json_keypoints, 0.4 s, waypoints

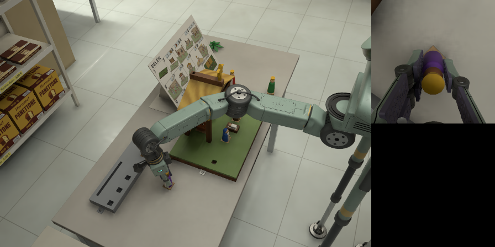R 740 343 53, -12 -12 -99, -69 72 0, 26. Base. Camera 289 904 1142, 35 -57 -74, -89 -45 -7
{"arm": {"points": [754.6, 356.8, 171.3, 755.5, 325.9, 53.1, 723.7, 359.3, 53.1]}, "base": [0.0, 0.0, 0.000]}

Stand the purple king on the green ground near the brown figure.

{"arm": {"points": [754.5, 356.9, 171.3, 746.4, 335.4, 53.1, 732.6, 349.9, 53.1]}, "base": [0.0, 0.2, 0.000]}
